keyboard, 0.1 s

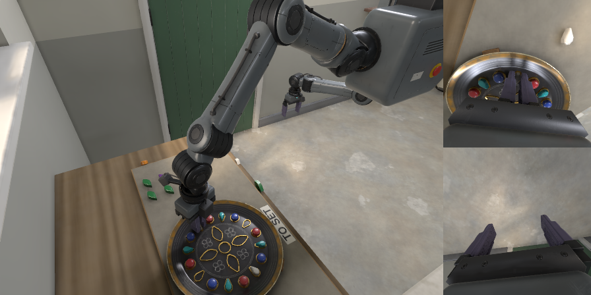R 420 833 1354, 0 100 0, -88 0 -47, 94. L -66 598 402, 0 100 0, 63 0 77, 13. Base. Camera 1410, 0 64 77, 100 1 0

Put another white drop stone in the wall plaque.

L> z15
